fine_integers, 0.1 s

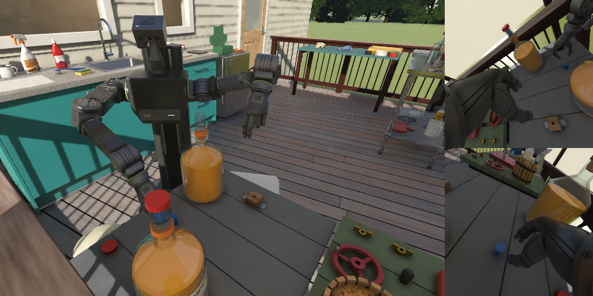R 636 98 83, -15 21 -97, 82 57 0, 34, tips 13 16 104, 20 62 106, 5 63 105, -8 34 56, -18 33 50. L 534 377 315, -3 -2 -100, -94 35 2, 52, tips 13 -7 105, 20 -71 106, 6 -71 105, -8 -34 55, -18 -33 50. Base. Camera 1178 267 637, -86 3 -51, 3 100 1
63642,9770,8316,-13465,-25699,-1723,3412,1262,1589,10440,2002,6247,10569,538,6275,10542,-843,3356,5575,-1786,3299,5031,53396,37651,31487,17737,-25500,53,5177,1250,-697,10483,2000,-7145,10563,578,-7122,10515,-843,-3373,5549,-1759,-3297,4983,0,0,0

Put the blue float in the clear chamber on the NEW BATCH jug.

63096,10973,7025,-13462,-25697,-1718,3437,1291,1571,10405,2007,6262,10571,536,6325,10539,-848,3353,5493,-1720,3248,5045,53397,37660,31479,17737,-25499,53,5207,1262,-657,10484,1995,-7140,10566,575,-7128,10511,-849,-3363,5546,-1806,-3286,4908,6,0,-1
